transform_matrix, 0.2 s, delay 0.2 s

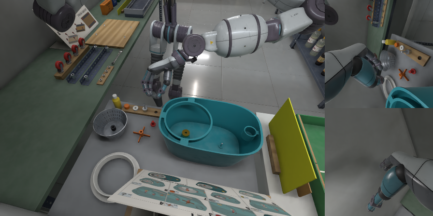R 726 -32 779, 68 60 -43, 70 -71 11, 119, tips 21 -14 152, 30 130 154, 6 130 155. L 512 145 211, 70 1 -71, 2 100 3, 20, tips 22 -38 153, 33 -78 155, 9 -78 154. Camera 973 385 749, -57 -26 -78, -38 92 -2
right matrix: 0.240 0.696 0.677 0.726 0.376 -0.709 0.596 -0.032 0.895 0.111 -0.432 0.779; gripper: 0.119; thumb: 0.021 -0.014 0.152; index: 0.030 0.130 0.154; middle: 0.006 0.130 0.155
left matrix: -0.712 0.024 0.702 0.512 0.039 0.999 0.006 0.145 -0.701 0.032 -0.712 0.211; gripper: 0.020; thumb: 0.022 -0.038 0.153; index: 0.033 -0.078 0.155; middle: 0.009 -0.078 0.154

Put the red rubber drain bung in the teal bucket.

right matrix: 0.240 0.696 0.677 0.727 0.375 -0.709 0.597 -0.032 0.895 0.111 -0.432 0.779
left matrix: -0.745 0.009 0.666 0.514 0.033 0.999 0.023 0.144 -0.666 0.039 -0.745 0.211; thumb: 0.021 -0.038 0.153; middle: 0.009 -0.079 0.154
